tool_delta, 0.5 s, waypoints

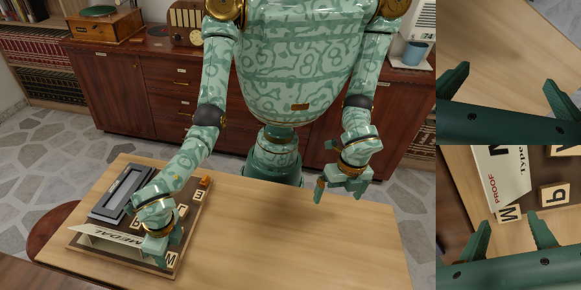R -140 651 334, -1 100 0, 25 0 97, 55. L 332 624 482, 0 100 0, 99 0 11, 110. Camera 725, -1 66 75, 100 2 0

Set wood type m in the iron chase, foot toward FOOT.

R498499537500500500500 L500500500
